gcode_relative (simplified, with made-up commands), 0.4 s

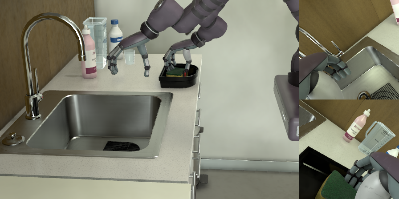R 571 -272 886, 22 -5 -97, 95 -21 23, 45, tips 15 7 140, 21 67 141, 4 67 141, -12 63 137, -27 63 121. L 695 72 993, 10 -1 -99, -99 4 -10, 92, tips 15 12 140, 21 -95 141, 4 -95 141, -12 -96 136, -27 -98 121. Camera 413 1618 1486, 13 -93 -36, -99 -13 -3

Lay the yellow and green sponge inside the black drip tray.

T1 G91 G1 X0.0 Y0.0 Z0.0 A0.0 B0.0 C0.0 S69.2
T1 M100 (thumb) 0.2 -13.8 0.1
T1 M100 (index) 0.1 19.8 -0.3
T1 M100 (middle) -0.1 20.1 0.0
T1 M100 (ring) -0.4 22.0 -0.1
T1 M100 (little) 0.0 20.0 0.0
T2 G91 G1 X0.0 Y0.0 Z0.0 A0.0 B0.0 C0.0 S91.9
